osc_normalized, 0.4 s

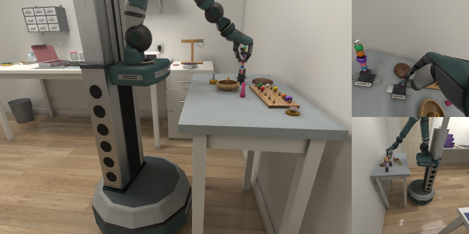R 496 138 909, 8 33 -94, 98 -18 2, 3, tips 16 33 124, 16 58 126, 7 44 67. Base. Camera 477 -845 1033, -27 88 -39, 96 28 -3

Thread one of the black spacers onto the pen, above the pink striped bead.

[0.000, 0.000, 0.000, 0.000, 0.000, 0.000, 0.93, -0.003, -0.033, 0.007, -0.004, 0.034, 0.008, 0.000, 0.000, 0.000, 0.000, 0.000, 0.000]
